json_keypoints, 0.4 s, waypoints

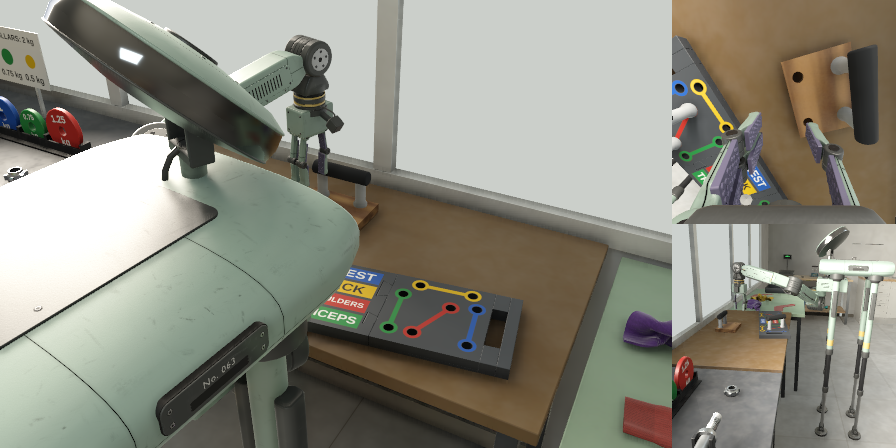R 700 266 152, -1 -1 -100, 99 -16 -1, 52. Base. Camera -262 -488 791, 69 49 -53, 58 -81 -1
{"arm": {"points": [700.8, 267.4, 272.1, 664.3, 272.3, 152.3, 735.8, 260.7, 152.0]}, "base": [0.0, 0.0, 0.000]}

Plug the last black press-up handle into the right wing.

{"arm": {"points": [819.8, 275.2, 264.2, 784.1, 271.4, 144.1, 856.2, 279.3, 144.4]}, "base": [0.0, -0.1, 0.000]}
